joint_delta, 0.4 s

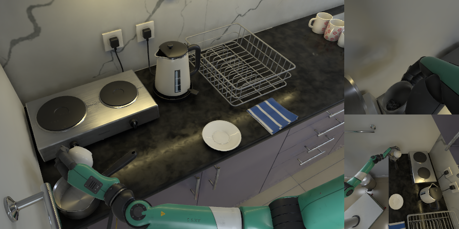R joints -13 22 70 -96 -36 64, 867 16 149, 65 -61 -45, 66 15 74, 77, tips 22 9 153, 30 105 155, 5 107 154. Camera 466 386 873, 19 -65 -73, -96 -29 1

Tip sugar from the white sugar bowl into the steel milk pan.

R488509440341489518485t500529497i500481499m500490499
